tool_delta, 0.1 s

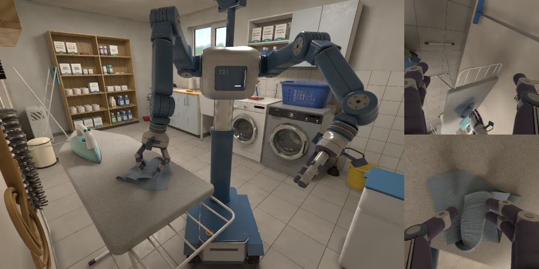R -189 348 606, -24 97 0, -97 -24 3, 43, tips 0 -30 145, 12 29 147, -12 29 146. L 267 286 420, -58 79 -20, -44 -50 -75, 126, tips 0 75 145, 12 -74 147, -12 -74 147. Camera 1296, 0 34 94, 100 0 0

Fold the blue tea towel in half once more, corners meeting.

R492519469503500503501t500500500i500500500m500500500 L499500499500500500500
